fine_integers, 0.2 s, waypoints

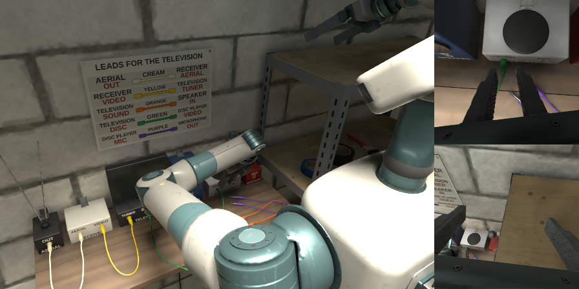R 551 -331 621, 79 14 -59, 7 -99 -14, 128. L 645 -63 91, 44 8 -90, 18 -98 0, 30. Base. Camera -127 425 817, 74 -43 -52, -48 -87 3
55103,-33057,62113,-26675,-49,-13317,12800,64523,-6336,9102,-30045,-2792,-7017,2961,0,0,0

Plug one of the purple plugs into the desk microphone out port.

55136,-33081,62092,-26674,-52,-13315,12800,63211,-9150,9105,-29072,-5955,-6849,2961,14,0,1
